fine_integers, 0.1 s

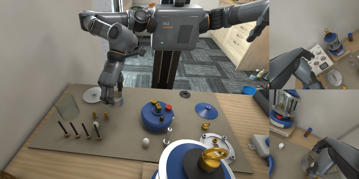R 587 -289 202, 0 0 -100, 94 -35 0, 56, tips 17 10 124, 27 82 125, 6 82 125, -14 43 56. L 610 119 420, 0 0 -100, -100 0 0, 96, tips 17 13 122, 29 -106 123, 6 -107 125, -18 -107 121. Base. Camera 952 -176 562, -75 -7 -66, -8 100 -2
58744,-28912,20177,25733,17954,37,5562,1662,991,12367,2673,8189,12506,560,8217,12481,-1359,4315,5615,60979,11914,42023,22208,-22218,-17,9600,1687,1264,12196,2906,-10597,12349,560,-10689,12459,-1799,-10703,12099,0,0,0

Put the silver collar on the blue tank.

57584,-23701,20158,26344,17046,33,4110,1763,2613,12214,2581,7368,12397,560,7287,12274,-1340,4325,5617,61001,11922,42004,22203,-22215,-8,9600,1685,1263,12196,2906,-10597,12349,560,-10689,12459,-1799,-10703,12099,2,0,-5
